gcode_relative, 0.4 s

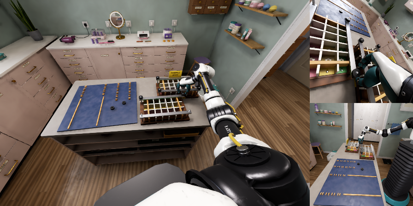R 533 -494 101, 2 1 -100, 81 59 2, 34, tips 12 22 124, 24 71 125, 6 71 125, -10 40 66, -21 39 60. Base. Head -26 48. Camera 67 -40 674, 60 -29 -75, -44 -90 0

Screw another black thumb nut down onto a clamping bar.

G91 G1 X-18.0 Y11.0 Z0.7 A0.0 B0.0 C0.0 S33.9
M100 (thumb) 1.6 0.2 0.2
M100 (index) -0.4 1.1 -0.3
